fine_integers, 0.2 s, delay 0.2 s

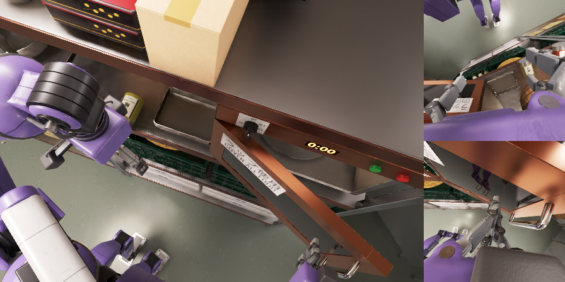R 413 -478 198, 62 5 -78, 6 -100 -1, 0. L 338 2 332, 0 0 -100, 0 100 0, 128. Camera 286 -234 912, 31 14 -94, 55 -83 6
41291,-47840,19776,-29348,-901,-10266,0,33790,248,33181,-2,31413,-8,12800

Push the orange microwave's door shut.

46283,-50023,19284,-28821,-1283,-11675,14,33791,273,33191,9,31413,-5,12800
